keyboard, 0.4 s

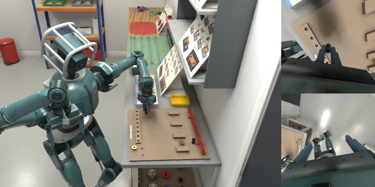R -277 691 724, 0 100 0, -80 0 -60, 110. L 46 998 1285, -1 100 -1, 82 0 -57, 19. Base. Camera 1094, 1 56 83, 100 -1 0

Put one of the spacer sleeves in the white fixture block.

L> d6 r22 w89 q14 x19
